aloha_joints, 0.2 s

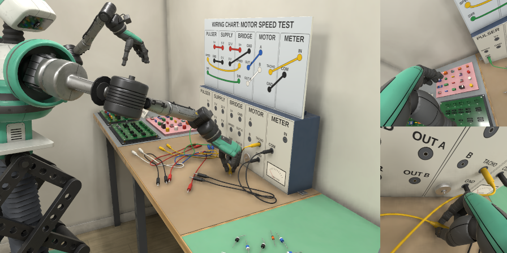R joints 68 79 -84 90 44 -55 91, 511 -531 16, 9 6 -99, 56 -83 0, 0, tips 15 37 125, 16 58 126, 7 45 63, -10 42 57, -22 42 51. L joints 91 9 -55 97 47 -115 65, 489 -39 353, 0 0 -100, -100 0 0, 96, tips 15 12 123, 21 -106 124, 4 -106 125, -13 -107 122, -28 -104 102. Torso joints 253. Base. Camera -320 -1164 510, 67 67 -31, 70 -71 -1
[1.593, 0.161, -0.957, 1.699, 0.824, -2.001, 1.131, 1.00, 0.015, 0.012, 0.123, 0.021, -0.106, 0.124, 0.004, -0.106, 0.125, -0.013, -0.107, 0.122, -0.028, -0.104, 0.102, 1.191, 1.370, -1.469, 1.577, 0.760, -0.963, 1.586, 0.00, 0.015, 0.037, 0.125, 0.016, 0.058, 0.126, 0.007, 0.045, 0.063, -0.010, 0.042, 0.057, -0.022, 0.042, 0.051, 0.253, 0.000, 0.000, 0.000]

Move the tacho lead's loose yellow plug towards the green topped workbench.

[1.593, 0.162, -0.956, 1.700, 0.824, -2.001, 1.131, 1.00, 0.015, 0.012, 0.123, 0.021, -0.106, 0.124, 0.004, -0.106, 0.125, -0.013, -0.107, 0.122, -0.028, -0.104, 0.102, 1.198, 1.377, -1.462, 1.585, 0.771, -0.975, 1.574, 0.00, 0.016, 0.047, 0.122, 0.018, 0.044, 0.122, 0.007, 0.045, 0.063, -0.011, 0.043, 0.056, -0.021, 0.041, 0.051, 0.253, 0.000, 0.000, 0.000]
